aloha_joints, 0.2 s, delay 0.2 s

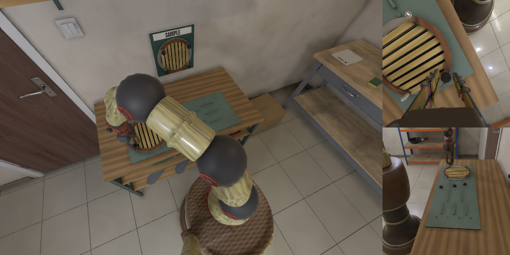R joints -32 26 36 83 0 35 152, 533 315 73, 0 0 -100, -87 50 0, 37. Torso joints 243. Camera 40 168 938, 46 -21 -86, -41 -91 1
[-0.559, 0.449, 0.621, 1.453, 0.002, 0.608, 2.647, 0.28, 0.243]

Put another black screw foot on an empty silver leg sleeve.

[-0.558, 0.434, 0.616, 1.461, 0.001, 0.621, 2.648, 0.30, 0.243]
